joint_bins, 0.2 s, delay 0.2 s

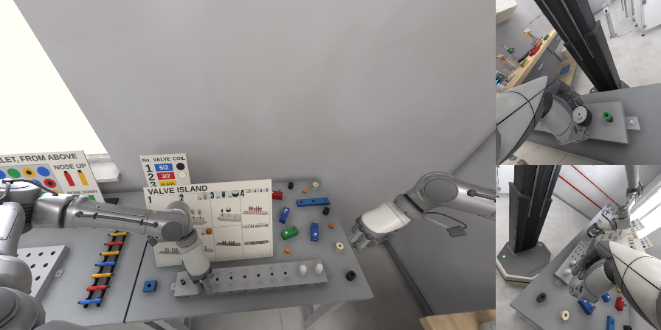R joints 51 76 -66 121 112 -59 -68, 459 -265 204, 0 0 -100, -37 93 0, 19, tips 16 33 134, 26 68 136, 7 67 135, -11 43 71. L joints 41 63 -81 126 88 -55 -74, 328 211 57, -1 1 -100, 70 71 0, 46, tips 14 -20 134, 26 -82 135, 6 -82 135, -10 -44 71. Torso joints 915. Base. Head 11 43. Camera 137 15 768, 72 13 -69, 18 -98 0

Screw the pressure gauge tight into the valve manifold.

128 128 128 128 128 128 128 47 128 128 128 128 128 128 128 128 128 128 128 128 76 128 158 137 42 144 234 112 128 128 128 128 128 128 128 128 128 128 128 128 128 128 128 128 128 128
